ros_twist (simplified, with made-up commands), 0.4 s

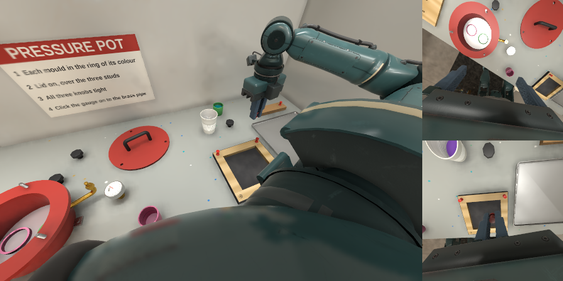R 279 -416 177, 0 -1 -100, -20 -98 1, 12. L 395 133 338, 0 0 -100, 0 -100 0, 110. Base. Head -42 47. Camera 89 -53 465, 51 -46 -73, -67 -74 0

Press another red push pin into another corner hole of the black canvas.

right_twist: {linear: {x: 0.000, y: 0.000, z: 0.000}, angular: {x: 0.00, y: 0.00, z: 0.00}}
right_gripper: {position: 0.000}
left_twist: {linear: {x: 0.000, y: 0.000, z: 0.000}, angular: {x: 0.00, y: 0.00, z: 0.00}}
left_gripper: {position: 0.110}
cmd_vel: {linear: {x: -0.144, y: 0.046}, angular: {z: -0.084}}
head: {pan: 0.00, tilt: 0.00}
